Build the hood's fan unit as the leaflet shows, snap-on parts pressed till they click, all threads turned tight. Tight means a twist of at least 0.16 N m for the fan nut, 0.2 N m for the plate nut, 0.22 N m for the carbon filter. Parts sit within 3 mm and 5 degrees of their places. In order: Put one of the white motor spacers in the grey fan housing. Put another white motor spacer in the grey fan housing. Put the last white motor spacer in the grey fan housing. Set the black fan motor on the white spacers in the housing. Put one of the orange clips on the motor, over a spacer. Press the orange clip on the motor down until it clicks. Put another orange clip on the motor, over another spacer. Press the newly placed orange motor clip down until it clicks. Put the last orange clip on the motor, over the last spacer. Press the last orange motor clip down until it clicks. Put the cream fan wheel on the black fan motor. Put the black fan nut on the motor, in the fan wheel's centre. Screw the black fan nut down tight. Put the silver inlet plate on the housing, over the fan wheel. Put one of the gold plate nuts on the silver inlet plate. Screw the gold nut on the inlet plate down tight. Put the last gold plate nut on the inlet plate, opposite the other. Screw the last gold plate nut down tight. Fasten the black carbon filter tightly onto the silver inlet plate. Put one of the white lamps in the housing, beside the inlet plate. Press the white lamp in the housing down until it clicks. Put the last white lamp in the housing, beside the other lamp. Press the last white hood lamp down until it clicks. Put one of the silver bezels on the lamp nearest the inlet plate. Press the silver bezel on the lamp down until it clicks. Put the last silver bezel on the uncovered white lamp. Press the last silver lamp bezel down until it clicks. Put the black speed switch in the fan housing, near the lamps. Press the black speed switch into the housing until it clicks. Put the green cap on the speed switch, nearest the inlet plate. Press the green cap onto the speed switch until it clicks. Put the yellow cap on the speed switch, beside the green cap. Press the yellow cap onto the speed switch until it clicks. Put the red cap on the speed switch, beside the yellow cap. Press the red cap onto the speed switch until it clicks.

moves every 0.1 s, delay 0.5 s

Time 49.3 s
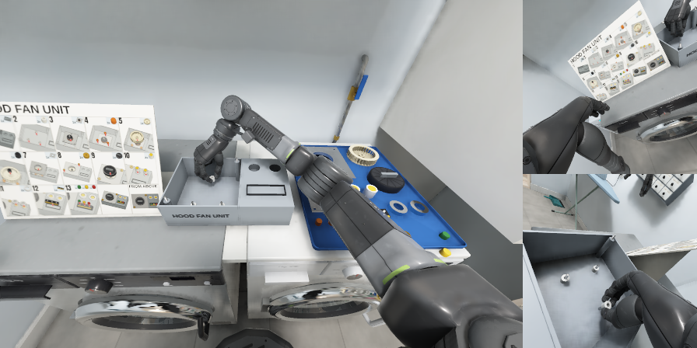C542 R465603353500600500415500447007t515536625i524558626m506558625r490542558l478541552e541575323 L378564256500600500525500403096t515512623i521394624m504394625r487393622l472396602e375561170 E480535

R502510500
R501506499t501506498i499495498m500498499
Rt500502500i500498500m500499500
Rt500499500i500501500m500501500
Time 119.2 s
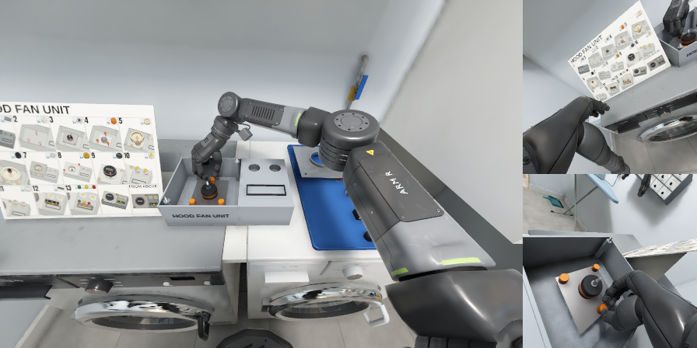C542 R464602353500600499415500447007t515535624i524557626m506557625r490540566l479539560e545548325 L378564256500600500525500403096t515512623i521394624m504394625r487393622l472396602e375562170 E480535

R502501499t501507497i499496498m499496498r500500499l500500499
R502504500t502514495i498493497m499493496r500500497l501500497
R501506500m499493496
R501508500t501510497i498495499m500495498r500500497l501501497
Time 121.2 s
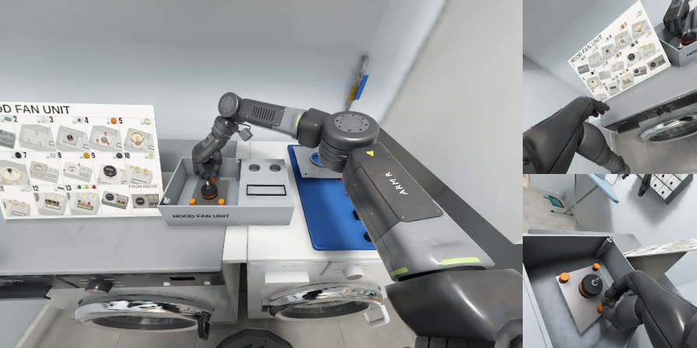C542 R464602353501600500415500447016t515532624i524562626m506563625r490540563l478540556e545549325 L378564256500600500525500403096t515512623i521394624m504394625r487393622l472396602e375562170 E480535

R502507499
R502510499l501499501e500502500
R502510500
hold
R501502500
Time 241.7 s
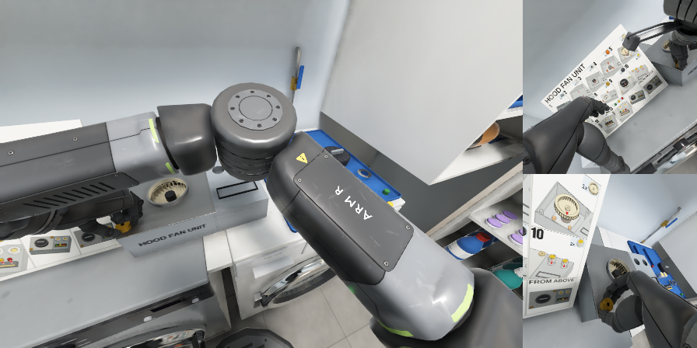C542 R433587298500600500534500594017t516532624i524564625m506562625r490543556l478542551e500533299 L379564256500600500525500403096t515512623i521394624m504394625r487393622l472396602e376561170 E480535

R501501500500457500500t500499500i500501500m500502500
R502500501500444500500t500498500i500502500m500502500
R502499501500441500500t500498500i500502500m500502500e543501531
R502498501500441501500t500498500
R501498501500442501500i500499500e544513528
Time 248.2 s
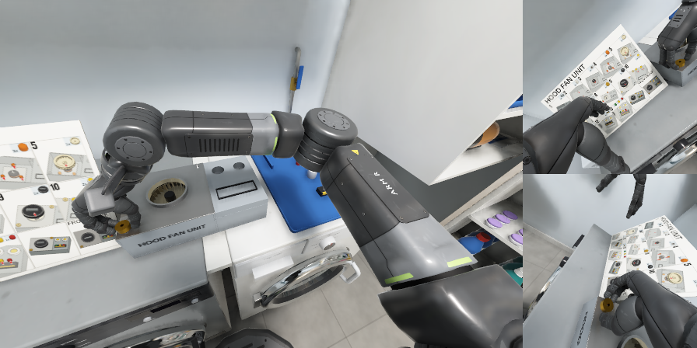C542 R433587298501600500405501469026t515526624i523568626m506567625r491540565l479539558e530552322 L378564256500600500525500403096t515512623i521394624m504394625r487393622l472396602e375561170 E480535

R500498499500447501500e446479458
R501498498500467500500
hold
hold
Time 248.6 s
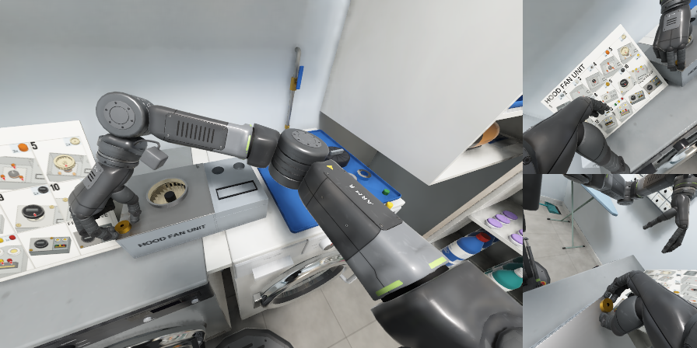C542 R433587298501600499451500413026t515526624i523568626m506567625r490540566l478539559e514552315 L378564256500600500525500403096t515512623i521394624m504394625r487393622l472396602e375561170 E480535

hold
hold
hold
hold
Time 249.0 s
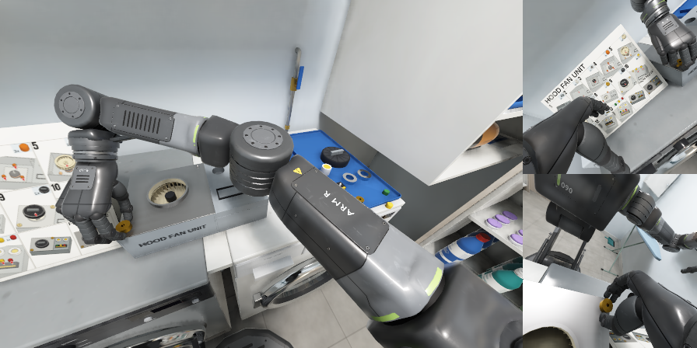C542 R433587298500600499507499400026t515526624i523568626m506567625r490540566l478539559e501547305 L379564256500600500525500403096t515512623i521394624m504394625r487393622l472396602e376561170 E480535

R501499500
R501499500
hold
hold
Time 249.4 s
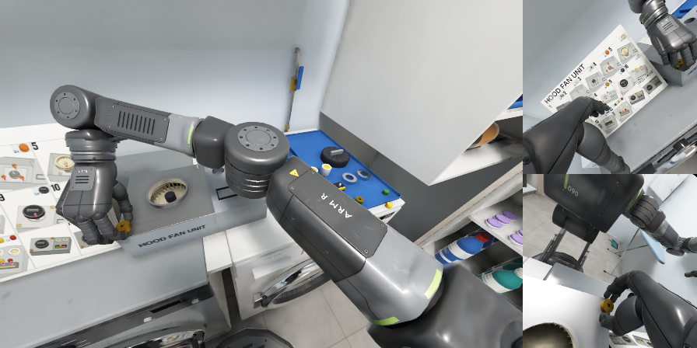C542 R433587298500600499508499400027t515526624i523568626m506567625r490540566l478539559e500547305 L379564256500600500525500403096t515512623i521394624m504394625r487393622l472396602e375561170 E480535

hold
Re498505499
hold
Rt500502500i500497500m500498500e497510499
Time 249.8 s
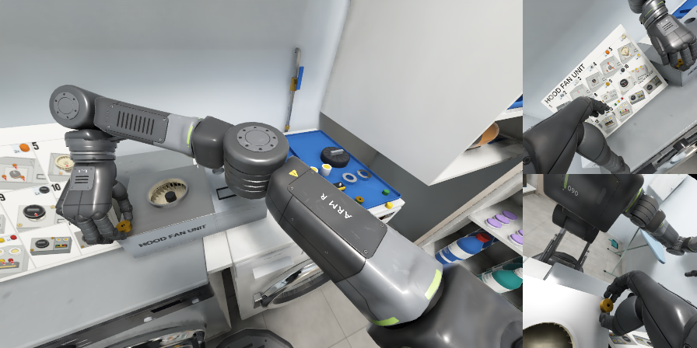C542 R433587298500600500508500400027t515526624i523568626m506567625r490540566l478539559e500547304 L379564256500600500525500403096t515512623i521394624m504394625r487393622l472396602e376561170 E480535

R501499500501499500500t500505500i500494500m500496500
R501499499500498500500m500496500
Rt500501499i500498499m501500500
R502499500500503501500t501505498i500497498m500499499r500500499
R502499500501521500500t501510497i499495498m500498498r500500497l501500497
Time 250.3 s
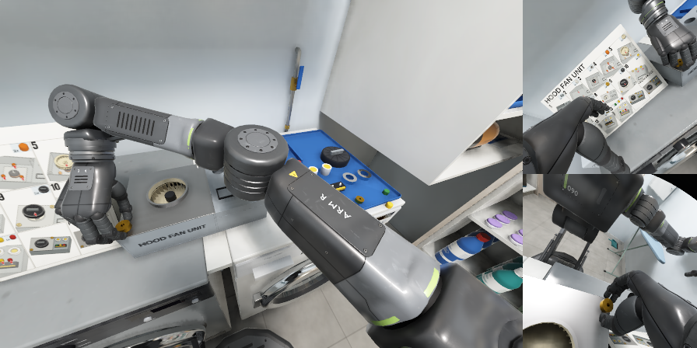C542 R433587298500600500508500400026t515527624i523567626m506567625r490540566l478539559e500549305 L379564256500600500525500403096t515512623i521394624m504394625r487393622l472396602e376561170 E480535

R502499501501542500500t501511498m500497499
R503498500500555500500t502510498i499494499r500500497e555502537
R503498500499559501500r500500497l501501498
R502498499499559501500i499493498m500496499l501501498e551485523
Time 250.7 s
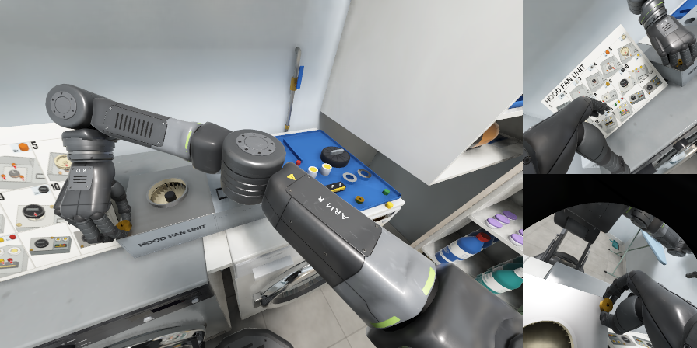C542 R433587298500600500508500400021t515529624i524564625m506564625r490540566l478539559e500550304 L379564256500600500525500403096t515512623i521394624m504394625r487393622l472396602e376561170 E480535

R502499499500558501500r500500497l500500498
R502498498500554501500l500500498
R502498498500549501500r500501497l500500498e523459498
R502498498499547501500
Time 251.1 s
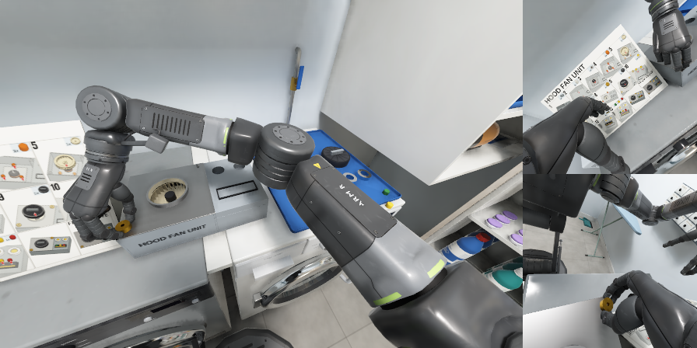C542 R433587299501600501448501415018t514531624i524565626m506564625r490540562l479540556e518550317 L379564256500600500525500403096t515512623i521394624m504394625r487393622l472396602e375561170 E480535

R502498498500545501500t504509497r500501498l500501498
R501498498500546500500e492450477
R501499498500547500500e483464478
R501499498500550500500r500501499l500501499
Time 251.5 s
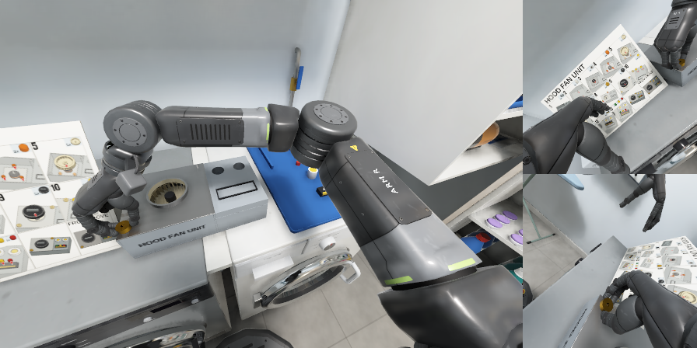C542 R433588299501600500404501471018t514531624i524564625m506563625r490540559l478540553e532539320 L378564256500600500525500403096t515512623i521394624m504394625r487393622l472396602e375561170 E480535

R501499498501554500500e467487479
R500498497501558499500e458506484
R500498497501559500500t503509498r500502499e452532492
R500498498501559500500e451537490
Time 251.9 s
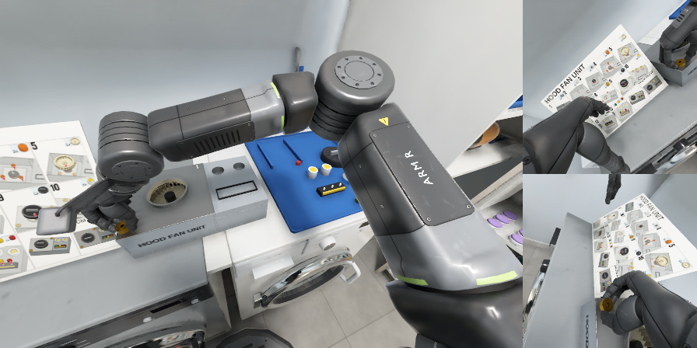C542 R433588298501600499408501539018t514530624i524564625m506563625r490541557l478541551e531522314 L378564256500600500525500403096t515512623i521394624m504394625r487393622l472396602e375561170 E480535

R500499498500560500500
R500498498500560499500
R500499498501550499500t502506499i499497499m500498499
R500499498501529499500t500501500i500499500m500499500
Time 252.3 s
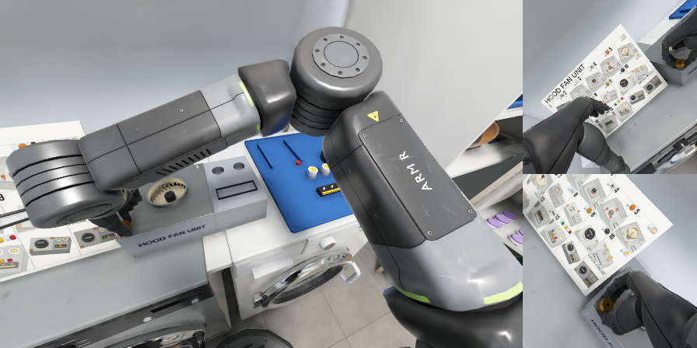C542 R433587298500600499451501587018t514530624i524564625m506563625r490542556l478542551e518524309 L378564256500600500525500403096t515512623i521394624m504394625r487393622l472396602e375561170 E480535

R501498499500500499500t500499500i500501500m500501500
R501498500500471500500t501498500i500501500m500501500e517493512
R501499501500451500500t501497500i500501500m500501500
R502499500500443500500t500498500e539496528
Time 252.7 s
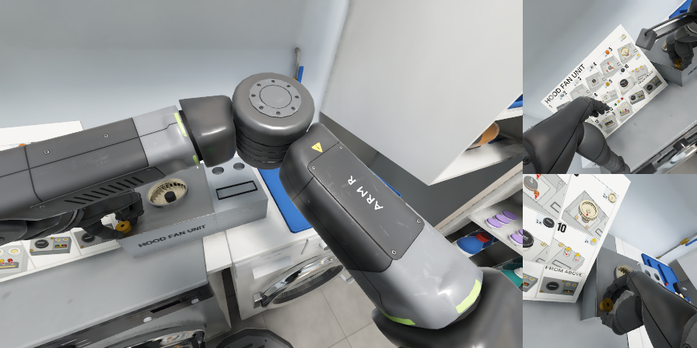C542 R433588298499600499524501597019t514530624i524564625m506563625r490543555l478542550e501532301 L378564256500600500525500403096t515512623i521394624m504394625r487393622l472396602e375561170 E480535

R502498500500441500500
R502498500500441500500m500500499e544507529
R501499501500442501500
R501499501500443501500
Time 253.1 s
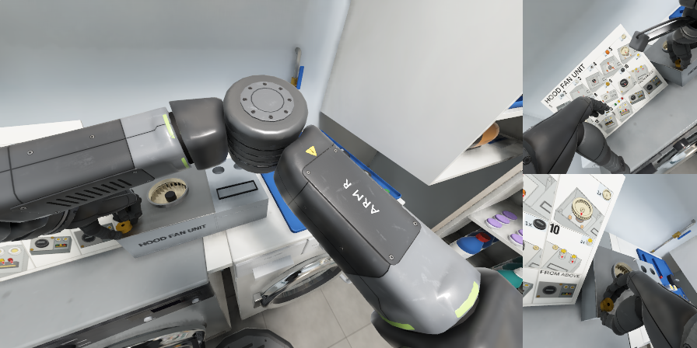C542 R433587298500600499499501600023t514528624i524566626m506565625r490543555l478542550e506530304 L379564256500600500525500403096t515512623i521394624m504394625r487393622l472396602e376561170 E480535

R501500501500444501500e533521519
R501499501500447501500
R501499501500450501500
R500500501499452500500m500501501r500498502l500499501e502526506
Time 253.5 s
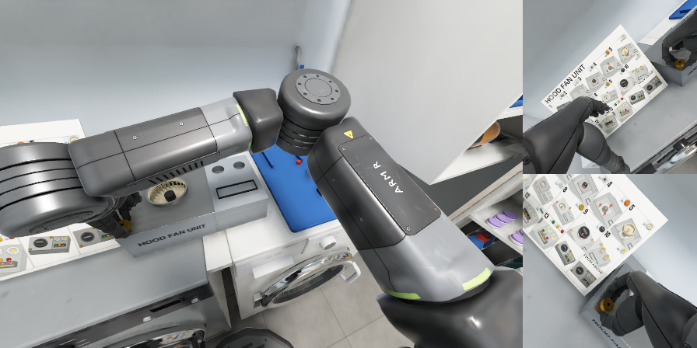C543 R433587298501600500422501563024t514527624i524567626m506566624r490543555l478542550e523532315 L379563255500600500525500403096t515512623i521394624m504394625r487393622l472396602e375561170 E480535

R500500501499453500500t501499500r500497503l501497503
R500499501500451500500r500498503
R501499500500447500500r500499505l501499505
R501499499500444500500i500501500r500500505e461516487
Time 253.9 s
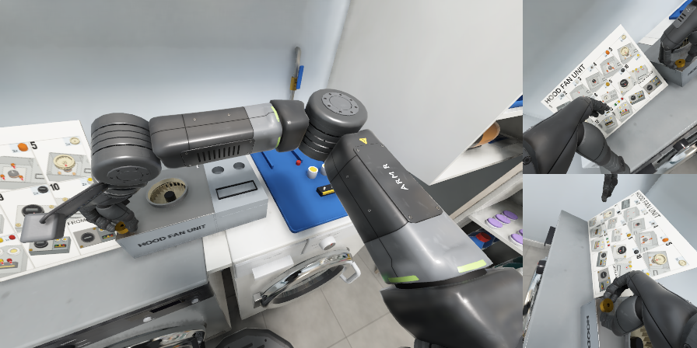C542 R433587298500600501400500505024t514527624i524567626m506566624r490543555l478542550e532542321 L378564256500600500525500403096t515512623i521394624m504394625r487393622l472396602e375561170 E480535

R500500498500441500500r500499503l500499503e454496479
R500500499500442501500r500500502l500500502e449479472
R500498499500441501500r500500502l500500502
R501498499500448501500t500503501i500495500m500495500r500500503l500500502e446491460
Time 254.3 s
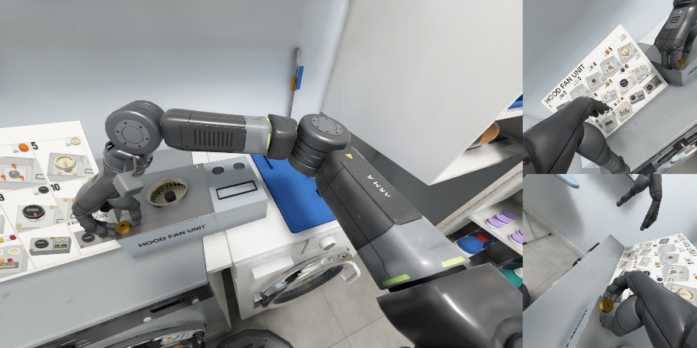C542 R433587299501600500417501444026t515527624i524567626m506567625r490541560l479539554e527552321 L378564256500600500525500403096t515512623i521394624m504394625r487393622l472396602e375561170 E480535

R501499498500467500500t500504501i500494500
R502499500501487500500t500504500m500496500
Ri499498499m500500499
R503499501501509500500t501507498i499496499m500498499r500500499l501501499
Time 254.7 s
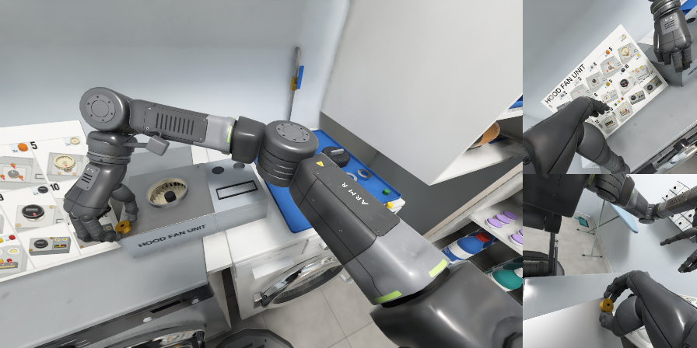C542 R433587298500600500480500402026t515527624i524567626m506567625r490540564l478539558e509549311 L378564256500600500525500403096t515512623i521394624m504394625r487393622l472396602e375561170 E480535

R502499501501530499500t502511497i499494498m500496498r500500497l501501497e529498522
R502499501501549499500t502511497
R503499500500558500500t502511497i499492498m499495499r500500497l501500497e558493535
R503499500500560501500r500500497
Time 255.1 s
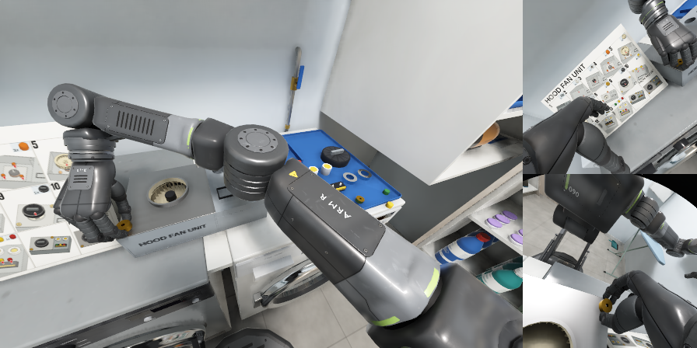C542 R433587298500600499509499400020t515528625i524564626m506562625r490540566l478539559e500548305 L379564256500600500525500403096t515512623i521394624m504394625r487393622l472396602e376561170 E480535

R503498499500559501500l500500498e549473517
R502498499500556501500t504510498m500495498r500500497l500500498
R502498498499552501500e527446493 Le501501499
R502499498499549501500r500501497l500501498
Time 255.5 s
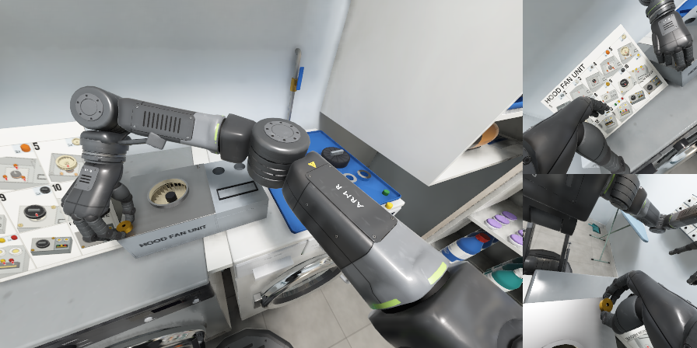C542 R433588298501600501449501414017t513531624i524563626m506562625r491540562l479540556e515547315 L379564256500600500525500403096t515512623i521394624m504394625r487393622l472396602e376561170 E480535

R502499498500545501500e502432469
R502499497500543501500
R502499497500541500500t505511497r499501499l500501499
R502499498500542500500e479458457
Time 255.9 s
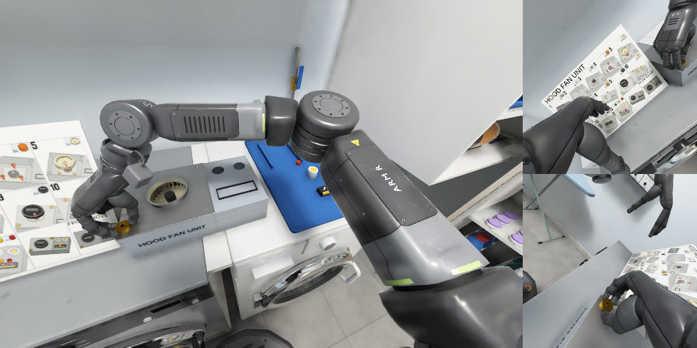C542 R433587298501600500408501462017t513530624i524563626m506561625r491540559l479540553e531534318 L378564256500600500525500403096t515512623i521394624m504394625r487393622l472396602e375561170 E480535

R502499498500543500500e479479471
R502499497500545500500i498492497r500501499e478497486
R501499497500550500500e472511495
R500500497501555500500e465525501
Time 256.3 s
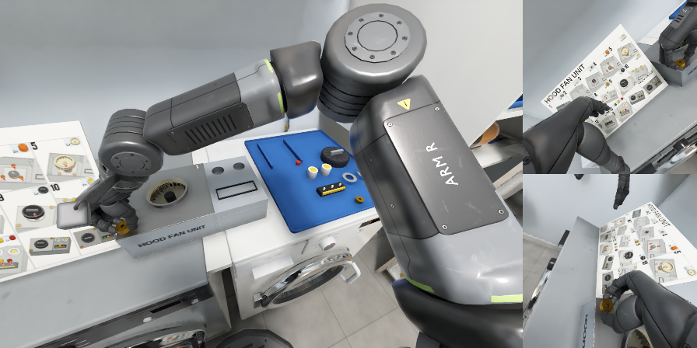C542 R433588298501600500402501519017t513531624i524563626m506561625r490541557l479541552e529510305 L378564256500600500525500403096t515512623i521394624m504394625r487393622l472396602e375562170 E480535

R500499497501559500500e458537503
R500499497501560500500e454546502
R499499498500560500500e455552500
R500499498500556500500e457550494
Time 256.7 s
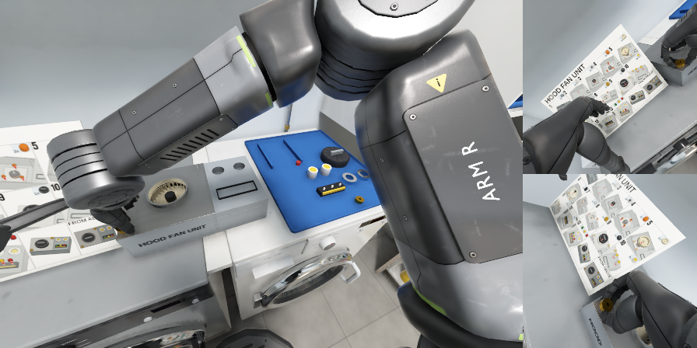C542 R433588298501600499436501577017t514531624i524564626m506561625r490542556l478541551e522506298 L378564256500600500525500403096t515512623i521394624m504394625r487393622l472396602e375562170 E480535

R500499498500537500500
R500499498501517500500
hold
hold
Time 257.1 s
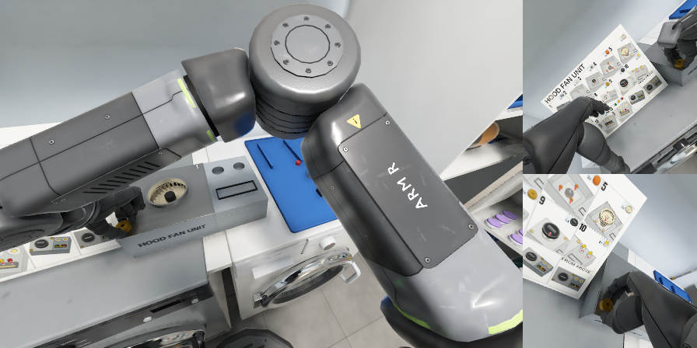C542 R433587298500600499510501600017t514531624i524564625m506561625r490542556l478541551e506522299 L378564256500600500525500403096t515512623i521394624m504394625r487393622l472396602e375561170 E480535

R500499499500500500500
Rt502505499i499495499m500498499
Rt499500500i500499500m500499500
R500499499500487500500t500499500i500501500m500501500
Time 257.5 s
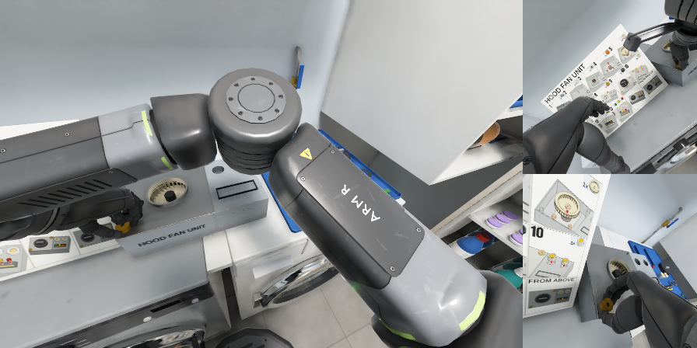C542 R433587298500600500533500594017t514531624i524564625m506561625r490542556l478541551e500529298 L379564256500600500525500403096t515512623i521394624m504394625r487393622l472396602e375561170 E480535

R500499499500466501500t500498500i500501500m500502500
R501499500500449501500t501498500i500502500m500502500
R502499500499443501500t500497500i500502500m500502500e539510535
R502499500500442500500m500501499
R501499501500441500500i500500499
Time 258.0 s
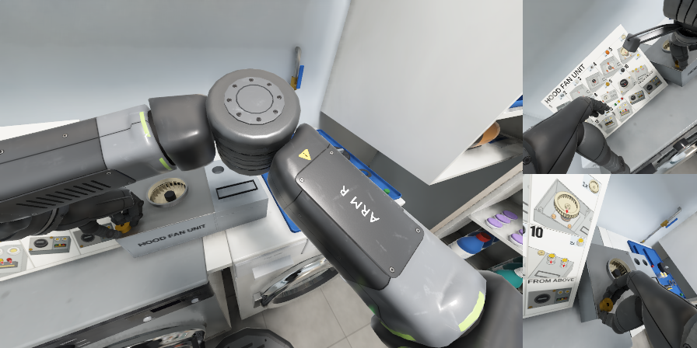C542 R433587298500600500532500595019t514530624i524565626m506562625r490542556l478541551e500529298 L379564256500600500525500403096t515512623i521394624m504394625r487393622l472396602e375561170 E480535

R501499501500440501500
R501499501500441501500
R501499501500444501500
R501498501500447501500t501500500m500501500r500500503l500499502e520524512
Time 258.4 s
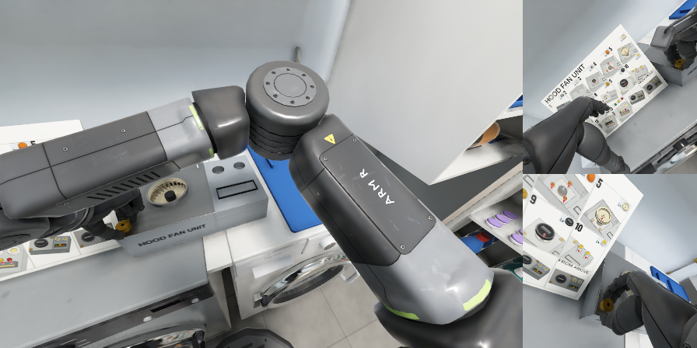C542 R433587298500600499469501595025t514527624i524568626m506566626r490542556l478541551e515531310 L379564256500600500525500403096t515512623i521394624m504394625r487393622l472396602e375561170 E480535

R501499501499450500500r500499504l500498505
R500499501499450500500r500497504
R500500500499450500500r500499505
R500499500500449501500r500500504l500500502
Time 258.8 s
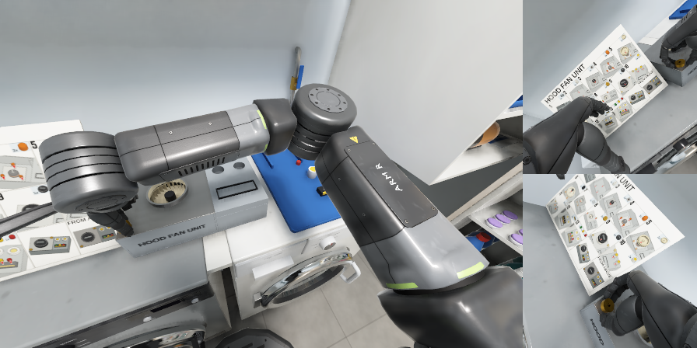C542 R433587298501600500410501544025t514527624i524567625m506566625r490542556l478541551e529540320 L379564256500600500525500403096t515512623i521394624m504394625r487393622l472396602e375561170 E480535

R501499500500447501500r500501503e468519490
R501500500500443500500m501500500r500500502l501500502e461503484
R501500499500441500500r500500502e454483477
R500499499500441501500l501500502e448473469
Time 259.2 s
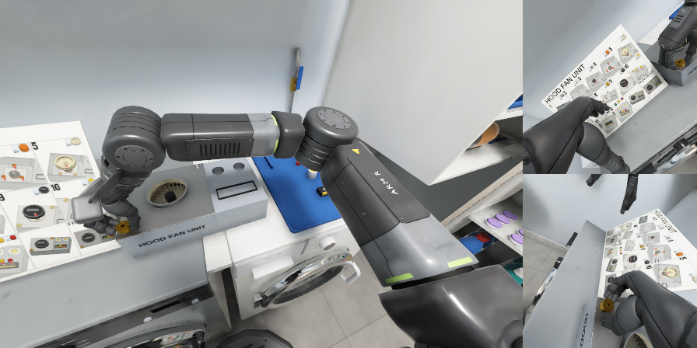C542 R433588298501600500405501470026t515527624i524567625m506567625r490540561l478539556e530551322 L378564256500600500525500403096t515512623i521394624m504394625r487393622l472396602e375562170 E480535

R500498499500441501500
R500498499500454501500
R501499498501475500500
Re490504492
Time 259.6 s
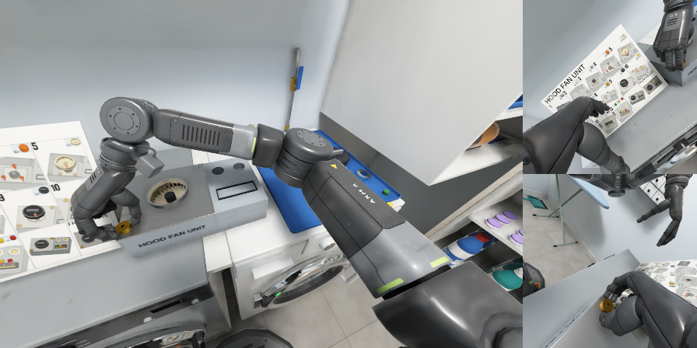C542 R433588298501600500441500419026t515527624i524567625m506567625r490540565l479539558e517553317 L378564256500600500525500403096t515512623i521394624m504394625r487393622l472396602e375562170 E480535

R503499500501499500500t500504500i500497500m500497500
R502500500500499500500t500505500i500496500m500496500
R501499500t500505500
Rt500501500m500499501
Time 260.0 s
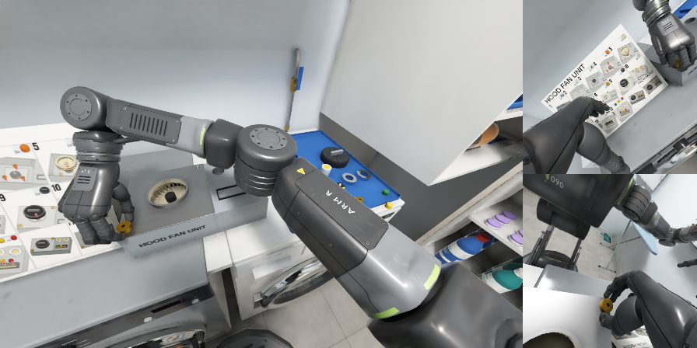C542 R432588298500600499505499400026t515526624i524567625m507567625r490540566l479539560e500549305 L378564256500600500525500403096t515512623i521394624m504394625r487393622l472396602e376562170 E480535

R501499499501509500500t500505499m500499500
R502499500501529500500t501509497i499497499m499497498r500500497l500500498
R502499500500548500500t501512497i499496499m499496498
R503499500499557501500t501509497i499496499m500498499r500500497l501500497
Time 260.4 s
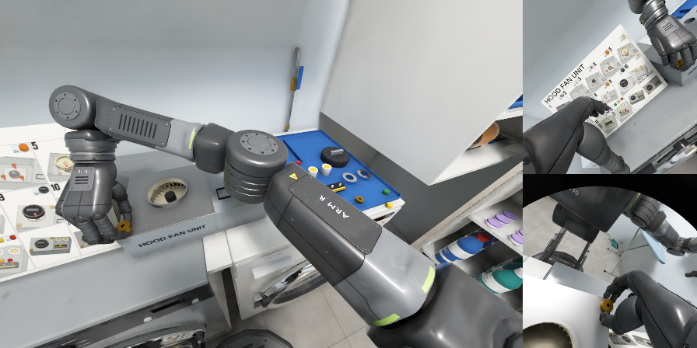C542 R433588298500600500509500400021t515529625i524565625m507565625r490540566l479539560e499550304 L379564256500600500525500403096t515512623i521394624m504394625r487393622l472396602e375561170 E480535

R502498499499559501500t502509498i499494499m500497500r500500497e555495529
R502499499499558501500t502510497i499493498m500497499r500500497l501500498
R502498499500556500500m500496499r500500497l500500498
R502498499500552501500r500500497l500500498e528463503
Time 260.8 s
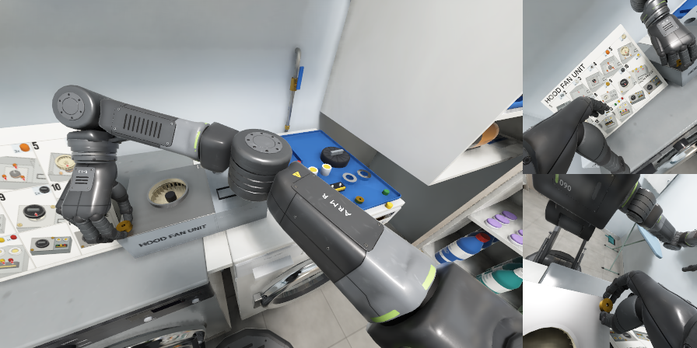C542 R433588299501600501486501401019t515530624i524565625m506563624r490540564l479539558e510552312 L379564256500600500525500403096t515512623i521394624m504394625r487393622l472396602e376562170 E480535

R501499498500548501500m500497499l500500498
R502499498500546501500r500501497l500501498
R501499498499546500500
R501499498499547500500t504511498l500501498e489466484
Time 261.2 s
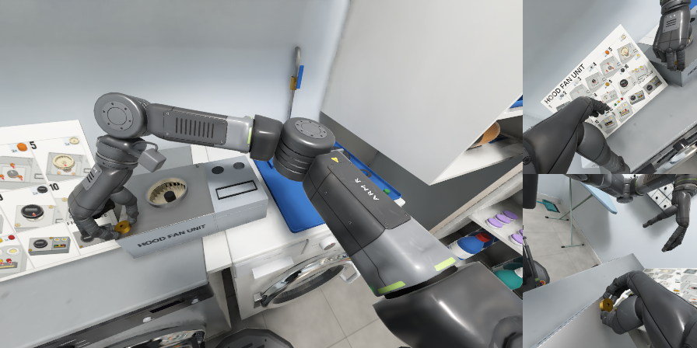C543 R433587298501600500421501439018t514531624i524564625m506562624r490540561l479540555e528547320 L378564255500600500525500403096t515512623i521394624m504394625r487393622l472396602e375561170 E480535

R501499498500550500500t505510498r499501499e479485487
R501499498500554500500
R501499498500558500500e461500484
R500499498501559499500r500502499l500501500e455516486
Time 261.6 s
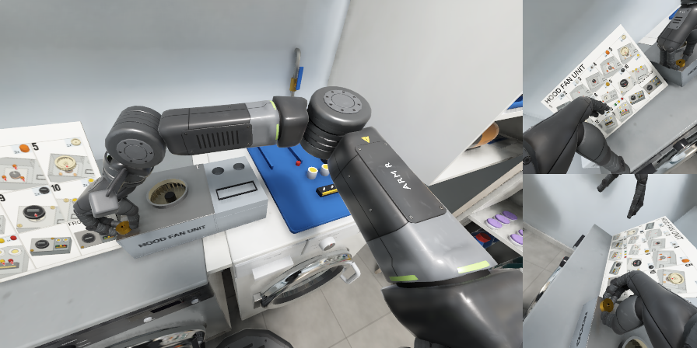C542 R433588298500600500400500499018t513531624i524564625m506563625r491541558l479540553e533531318 L378564256500600500525500403096t515512623i521394624m504394625r487393622l472396602e375562170 E480535

R500499498501560499500
R500500499500560499500
R500499499500560499500
R501499498500558499500t503508498i499495499m500497499
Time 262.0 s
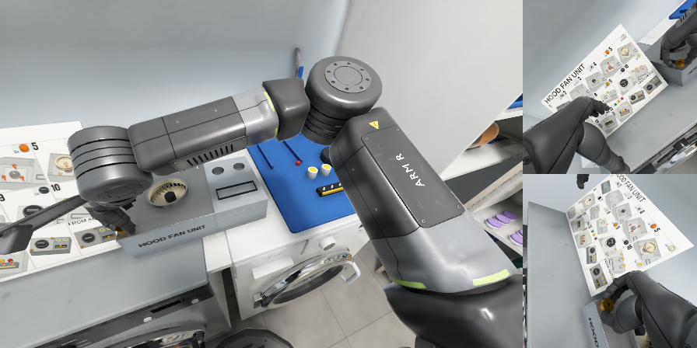C542 R433588298500600499421501562018t514531624i524564625m506563625r490542556l478541551e524526313 L378564256500600500525500403096t515512623i521394624m504394625r487393622l472396602e375561170 E480535

R501499498500540499500t501503500i499498500m500499500
R501499499500517499500t500499500i500501500m500501500
R502499500500484499500t500498500
R502500500500459499500t500498500i500502500m500501500
